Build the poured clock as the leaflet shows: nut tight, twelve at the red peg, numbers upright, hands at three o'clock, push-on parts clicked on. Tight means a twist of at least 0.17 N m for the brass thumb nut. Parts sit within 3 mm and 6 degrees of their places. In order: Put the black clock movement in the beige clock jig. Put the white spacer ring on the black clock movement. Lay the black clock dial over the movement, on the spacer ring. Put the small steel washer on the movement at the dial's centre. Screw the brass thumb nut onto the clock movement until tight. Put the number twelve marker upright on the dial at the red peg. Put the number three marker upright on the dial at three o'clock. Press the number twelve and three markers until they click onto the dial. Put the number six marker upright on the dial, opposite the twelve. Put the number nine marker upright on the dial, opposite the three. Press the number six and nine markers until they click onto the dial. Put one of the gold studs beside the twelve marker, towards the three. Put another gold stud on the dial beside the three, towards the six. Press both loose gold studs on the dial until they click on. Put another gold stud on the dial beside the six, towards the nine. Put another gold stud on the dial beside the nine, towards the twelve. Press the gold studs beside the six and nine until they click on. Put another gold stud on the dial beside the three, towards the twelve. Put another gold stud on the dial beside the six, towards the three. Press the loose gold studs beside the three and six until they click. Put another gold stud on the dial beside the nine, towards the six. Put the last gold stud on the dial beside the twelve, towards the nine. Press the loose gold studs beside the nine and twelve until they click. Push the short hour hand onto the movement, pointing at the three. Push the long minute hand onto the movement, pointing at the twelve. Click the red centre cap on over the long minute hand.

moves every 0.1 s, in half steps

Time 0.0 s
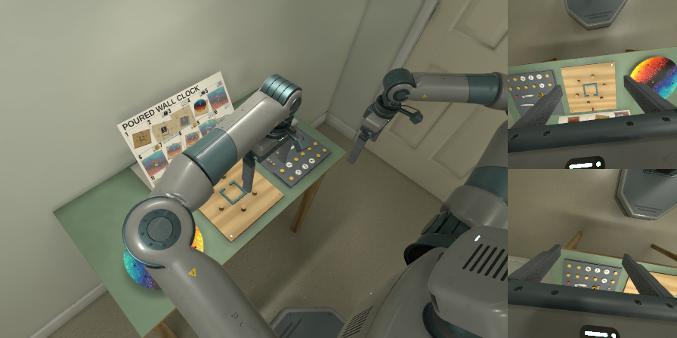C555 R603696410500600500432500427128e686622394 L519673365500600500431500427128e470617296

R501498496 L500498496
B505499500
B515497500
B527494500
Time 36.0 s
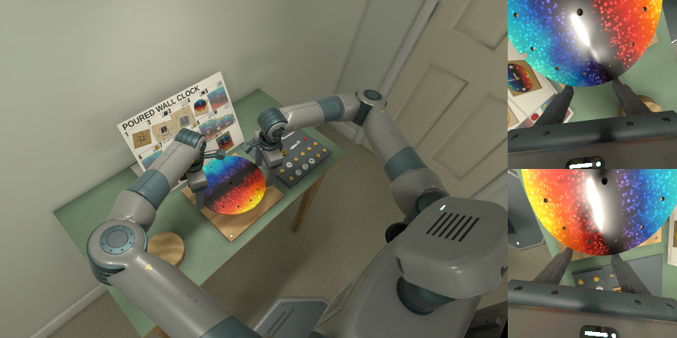C555 R524731404501600501460500592081e604669432 L467731379499600498540499408080e446649300

R508502501 L523504524
L515500510503504497500
hold
hold
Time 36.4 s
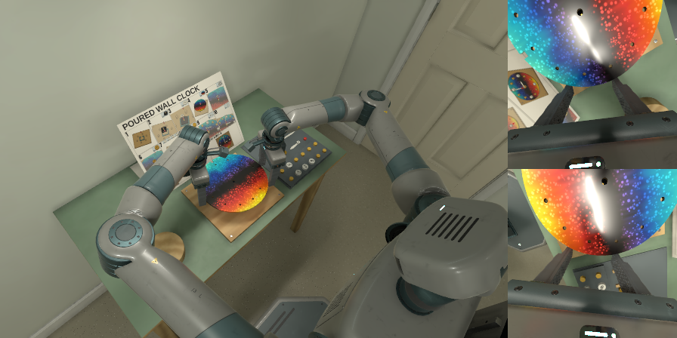C555 R527732406502600501465500594081e606670432 L469732383499600498536499407080e448650302

hold
R494506493 L514506503
R494516493 L515518501
R495530492 L513532500
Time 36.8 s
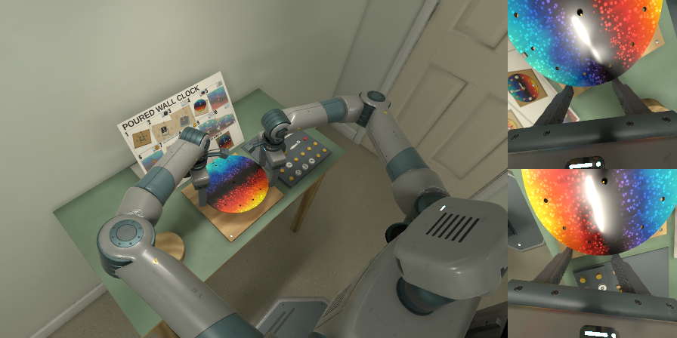C555 R528734406502600501465500594081e607670432 L469734383499600499536499407080e448651303

R492536493 L513536500
R492534493 L513534500
R492526493 L513530500
R492522493 L513524500e504512506
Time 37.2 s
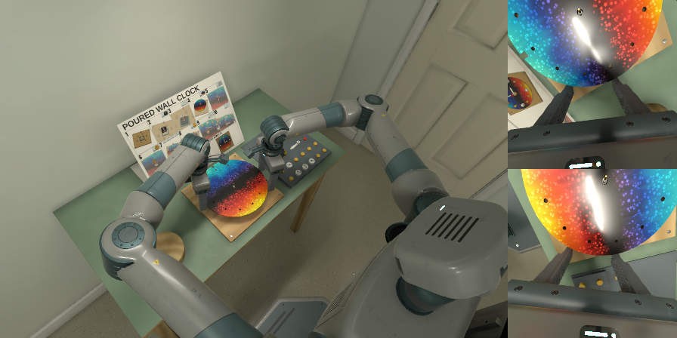C555 R528740405502600500465500594081e607674432 L470741383499600499536499407080e448655303

R492520493 L512522502e504514506
R491520495 L512520502e504514506
R492516493 L512518502
R492512493
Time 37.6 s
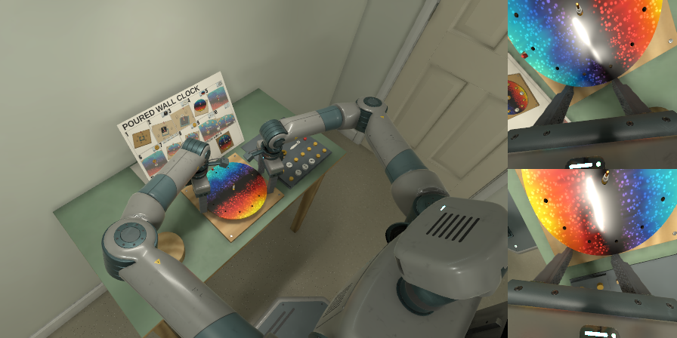C555 R528744405502600500465500594081e607676432 L469744383499600499536499407080e449657303

L512504502
hold
hold
R504496500 L499498497
R516490504 L488490493
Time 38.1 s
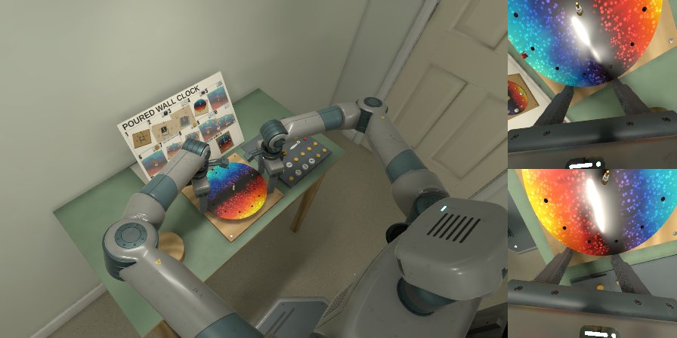C555 R528744405501600500465500594081e608676432 L469744383499600499536499407080e449657303

R519472505 L484466492503500499500
R518452504499498502460 L483440487
R509450503500488500460 L484422473
R505460510500474500460 L475418452
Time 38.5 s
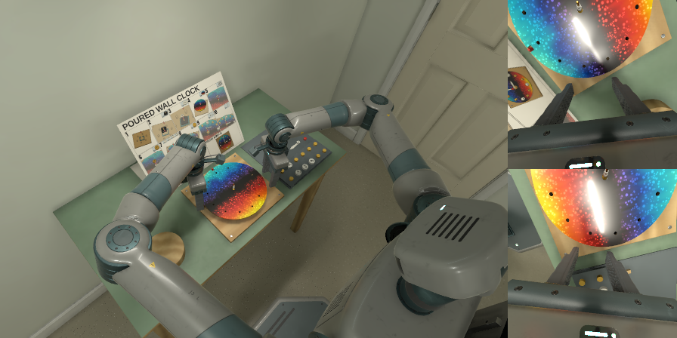C555 R530738407500600500463500593042e611673432 L467736381500600500535500406080e446652300

R504478518500450500489 L460430423
R504490529500432500500 L447444401
R506500534500418500500 L439452388
R507502539500412500500 L439454383
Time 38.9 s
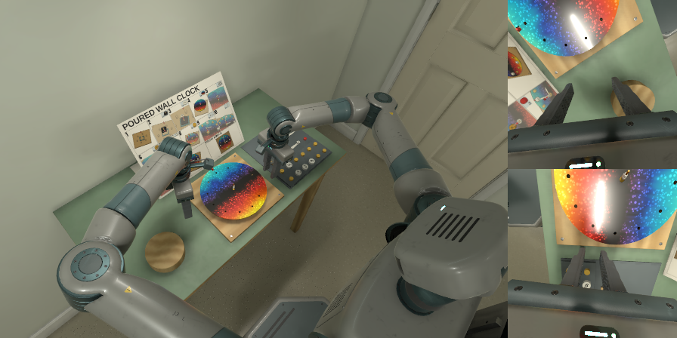C555 R531736411500600499437500577031e613671433 L460727369499600501536501407080e438646284

R508502541502408501500e513490500 L440454381e461474387
R508500541502406501500e512488502 L440456381e466474385
R508500541502406501500 L439456383e473478383
R508500541500406500500 L439456383e478484381
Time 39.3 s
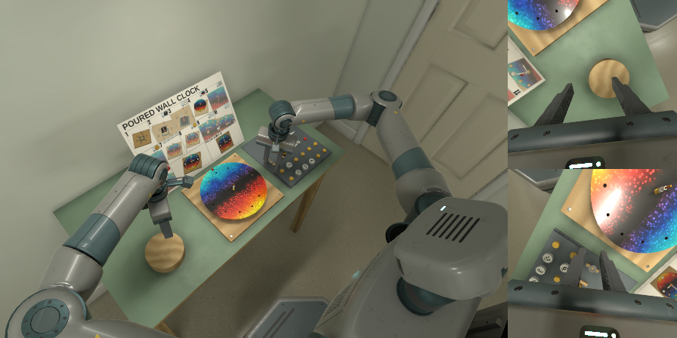C555 R532736419500600500403500524031e616670433 L447718346500600501536501407080e431641262

R508502541500406500500 L439456383e485488386
R508500541500406500500 L440456386e491488388
R509502540502406501500 L447462397
R509500540502410501500 L456472413
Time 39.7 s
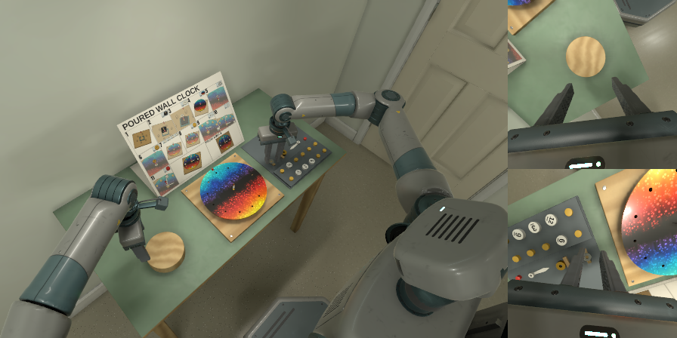C555 R534737426500600499403500474031e619669433 L438711328500600501535501407080e429638241

R506502534502422501500 L471494440
R507506528500438500500 L485512467
R504516518500458500500 L494516487
R503524510500478500500
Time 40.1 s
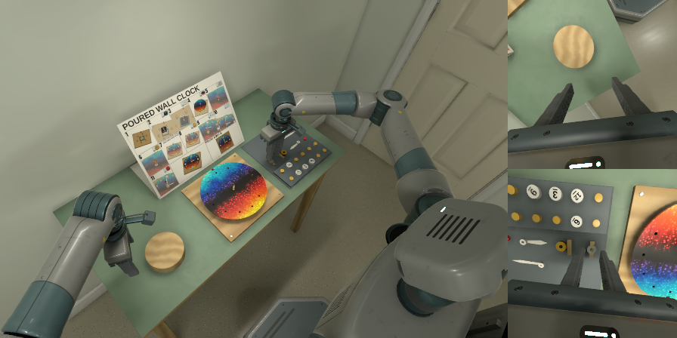C555 R535738432500600499426500432031e620669433 L433711319500600500535500406080e429640233

R503520503
R503508499502498501500
hold
hold
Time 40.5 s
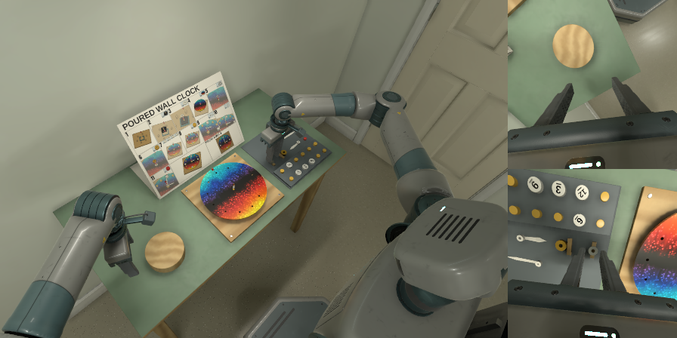C555 R535741433500600500429500429031e620670433 L432711319500600500536500407080e429640233

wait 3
R501498498
R499498497
hold
hold
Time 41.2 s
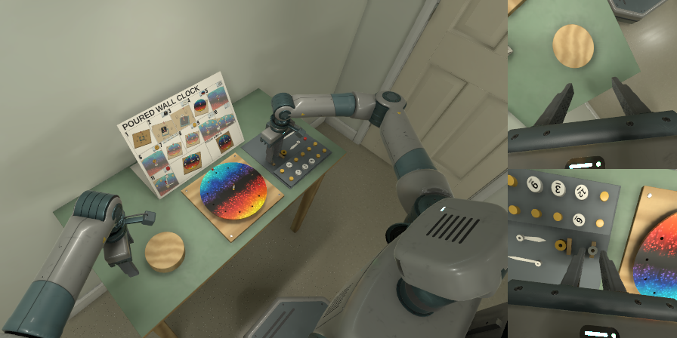C555 R534741432500600500429500429031e620670433 L432711319500600500536500407080e429640233

hold
R501512498
R501526496
R503534497
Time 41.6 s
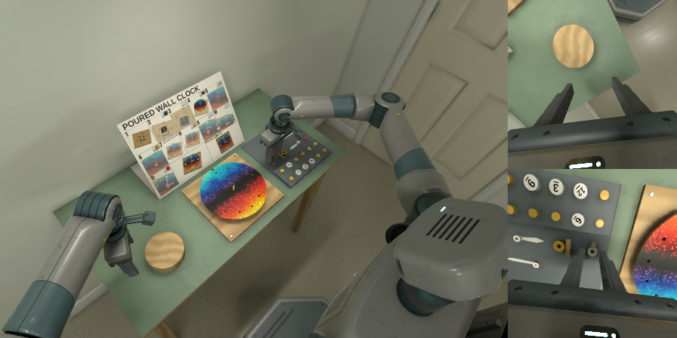C555 R534744432500600500429500429031e620671433 L432711319500600500536500407080e429640233

R503532497
R503522499
hold
hold
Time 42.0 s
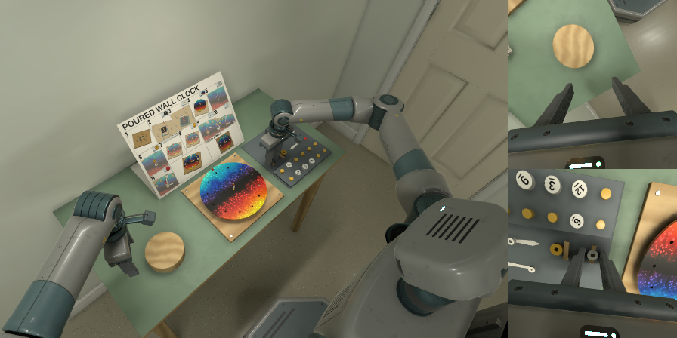C555 R535748432500600500429500429031e620673432 L432711319500600500536500407080e429640233

R501498498500500500479
hold
hold
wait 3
R501480498
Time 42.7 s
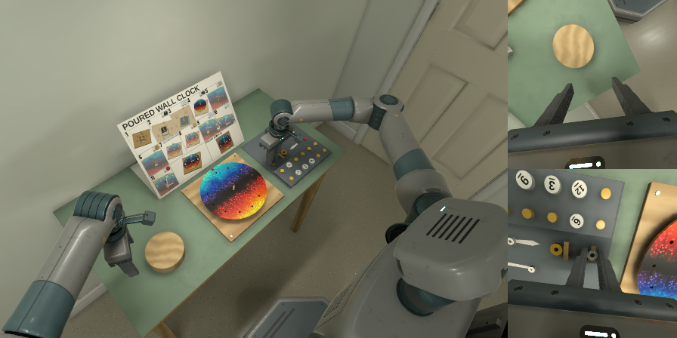C555 R535748432500600500429500429021e620673432 L432711319500600500536500407080e429640233

R496462494
R480444480500496500500
R460438459500494500500
R435446435501490498500e423474501
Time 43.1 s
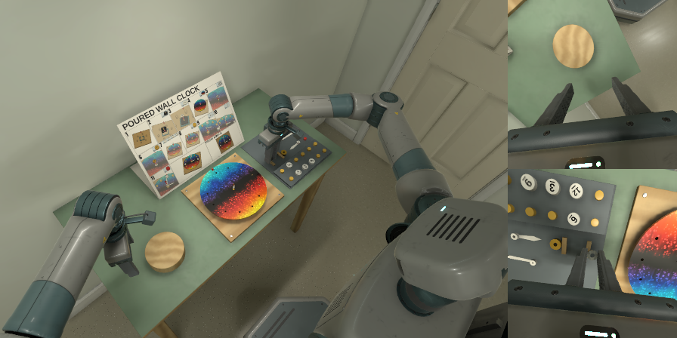C555 R532740429500600500430500428021e617670433 L433711319500600500536500407080e429640233

R416456417500488500500
R406466408500488500500
R405468407498488499500
R405468407500488500500
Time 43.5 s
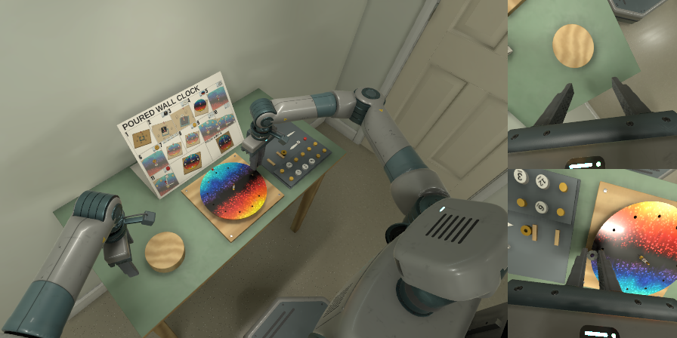C555 R516733415500600500436500424021e599667432 L432711319500600500536500407080e429640233

R406470408499486502500
R414474415499488502500
R427480426499490502500
R450494450
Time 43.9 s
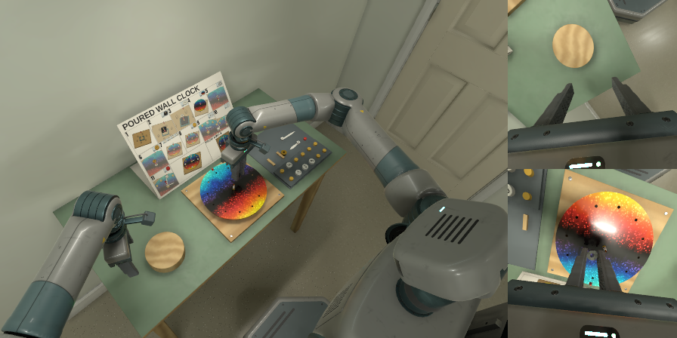C555 R501729401500600500441500419021e580666427 L432711318500600500536500407080e429640233

R473510471499496502500
R490514488
hold
hold
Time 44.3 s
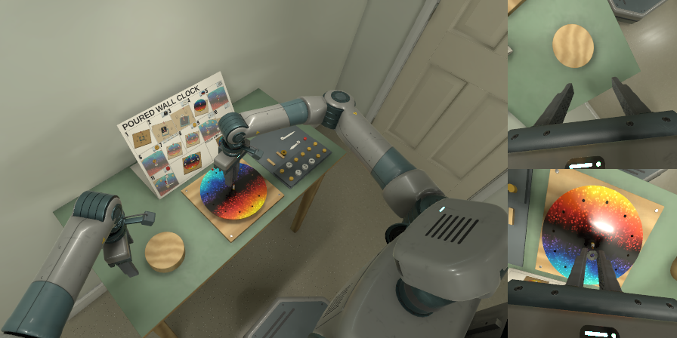C555 R496730396500600500443500418021e576667425 L432711318500600500536500407080e429640233

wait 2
R507500498
R510502495
R513504494
R514504492501500498500 L503498499
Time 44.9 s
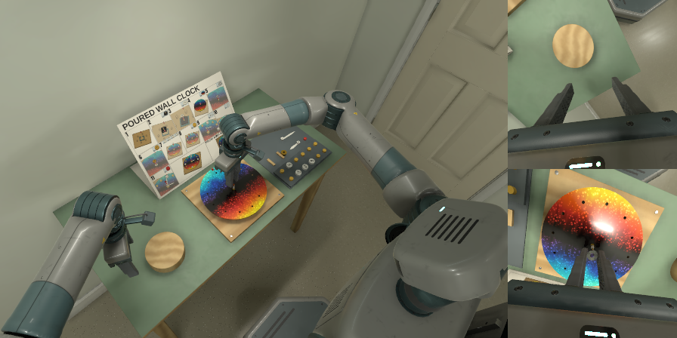C555 R497731395500600500443499418021e577667425 L432711318500600500536500407080e429640233

R513504494
R510506495
R505510498
R503512499
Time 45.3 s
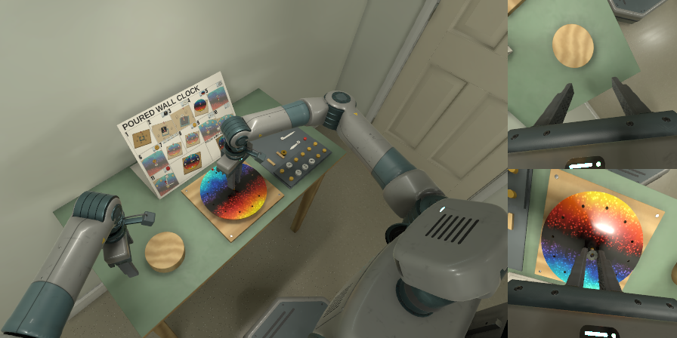C555 R498732394501600500443500418021e577668426 L432711318500600500536500407080e429640233

R503512499
R503512499
R503512499
R503512499
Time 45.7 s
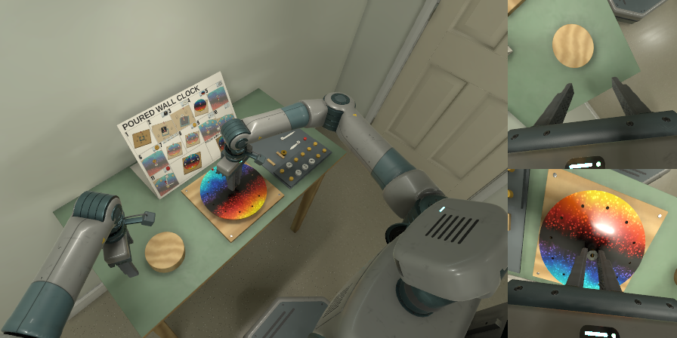C555 R498735394501600500443500418021e577669425 L432711318500600500536500407080e429640233

R503512499
R503512499
R503512499
R502512501
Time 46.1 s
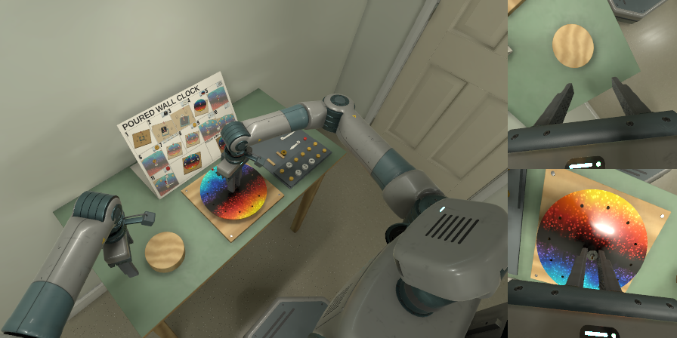C555 R498737394501600500443500418021e577671425 L432711318500600500536500407080e429640233

R502512501
R502512501
R503512499
R503508499
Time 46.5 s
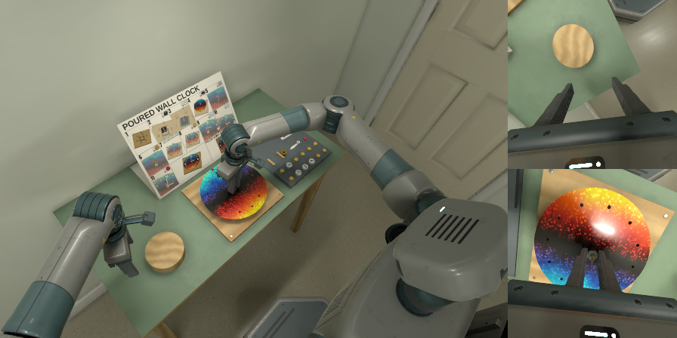C555 R498740394501600500443500418021e577672425 L432711318500600500536500407080e429640233

hold
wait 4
R504500500
hold
hold
